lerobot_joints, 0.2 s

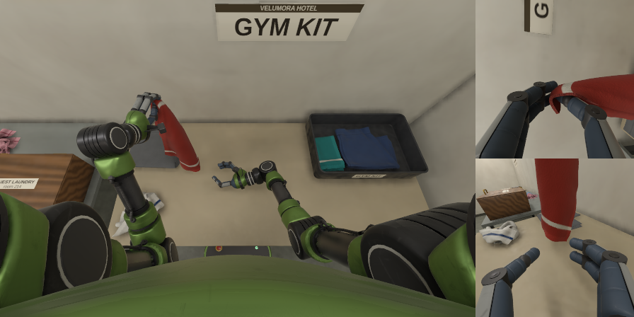R joints -14 4 58 77 -86 -15, 449 92 155, 40 86 -31, 90 -43 -1, 46, tips 0 -32 145, 12 31 147, -12 31 147. L joints 17 -5 144 18 -99 -18, 538 266 539, 98 -17 -13, -13 2 -99, 0, tips 0 7 145, 12 -4 146, -12 -5 147. Torso joints 844. Base. Head 0 64. Camera 96 6 1028, 44 0 -90, 0 -100 0
{"right_j1.pos": -14.3, "right_j2.pos": 4.2, "right_j3.pos": 58.5, "right_j4.pos": 77.3, "right_j5.pos": -85.6, "right_j6.pos": -15.3, "right_grip.pos": 36, "right_thumb_x.pos": 0.0, "right_thumb_y.pos": -32.1, "right_thumb_z.pos": 145.4, "right_index_x.pos": 11.5, "right_index_y.pos": 30.8, "right_index_z.pos": 146.5, "right_middle_x.pos": -11.5, "right_middle_y.pos": 30.6, "right_middle_z.pos": 146.7, "left_j1.pos": 17.4, "left_j2.pos": -5.3, "left_j3.pos": 144.0, "left_j4.pos": 18.3, "left_j5.pos": -99.2, "left_j6.pos": -18.0, "left_grip.pos": 0, "left_thumb_x.pos": 0.0, "left_thumb_y.pos": 6.7, "left_thumb_z.pos": 145.0, "left_index_x.pos": 11.5, "left_index_y.pos": -4.1, "left_index_z.pos": 146.3, "left_middle_x.pos": -11.5, "left_middle_y.pos": -5.0, "left_middle_z.pos": 147.4, "t1.pos": 843.7, "forward.pos": 0.0, "left.pos": 0.0, "turn_left.pos": 0.0, "pan.pos": -0.1, "tilt.pos": 64.0}

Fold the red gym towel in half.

{"right_j1.pos": -14.2, "right_j2.pos": 4.1, "right_j3.pos": 58.5, "right_j4.pos": 77.3, "right_j5.pos": -85.7, "right_j6.pos": -15.3, "right_grip.pos": 36, "right_thumb_x.pos": 0.0, "right_thumb_y.pos": -32.2, "right_thumb_z.pos": 145.4, "right_index_x.pos": 11.5, "right_index_y.pos": 30.9, "right_index_z.pos": 146.5, "right_middle_x.pos": -11.5, "right_middle_y.pos": 30.6, "right_middle_z.pos": 146.6, "left_j1.pos": 17.1, "left_j2.pos": -5.3, "left_j3.pos": 144.1, "left_j4.pos": 18.1, "left_j5.pos": -99.2, "left_j6.pos": -17.8, "left_grip.pos": 0, "left_thumb_x.pos": 0.0, "left_thumb_y.pos": -24.1, "left_thumb_z.pos": 125.1, "left_index_x.pos": 11.5, "left_index_y.pos": 20.1, "left_index_z.pos": 132.2, "left_middle_x.pos": -11.5, "left_middle_y.pos": 21.9, "left_middle_z.pos": 132.0, "t1.pos": 843.7, "forward.pos": 1.0, "left.pos": 6.3, "turn_left.pos": 0.0, "pan.pos": -0.1, "tilt.pos": 64.0}
